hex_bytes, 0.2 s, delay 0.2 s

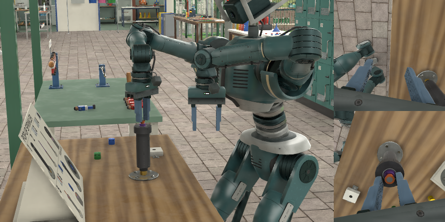R -84 405 1775, 0 100 1, -65 1 -76, 25. L 115 406 1646, -1 100 0, -100 -1 3, 60. Base. Camera 608, 0 21 98, 100 1 0

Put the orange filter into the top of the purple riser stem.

800800800800800800C6F800800800800800800756800800800
